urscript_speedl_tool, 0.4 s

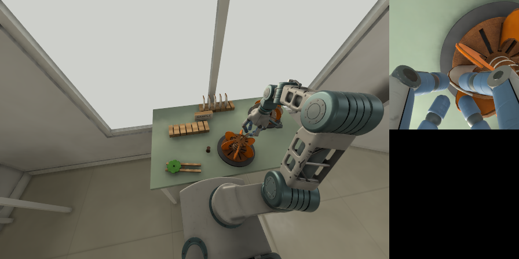R 328 611 448, -6 100 -3, -99 -6 10, 24, tips 0 -21 157, 21 0 157, 0 21 157, -21 0 157. Base. Camera 725, 0 80 60, 100 0 0

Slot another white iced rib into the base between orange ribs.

speedl(in_tool([-0.108, 0.054, -0.105, -0.05, -0.03, 0.85]), a=5)
rq_move(215)
set_thumb([0.000, -0.003, 0.000])
set_index([0.000, 0.000, 0.000])
set_middle([0.000, 0.003, 0.000])
set_ring([-0.003, 0.000, 0.000])
set_base([0.000, 0.000, 0.000])
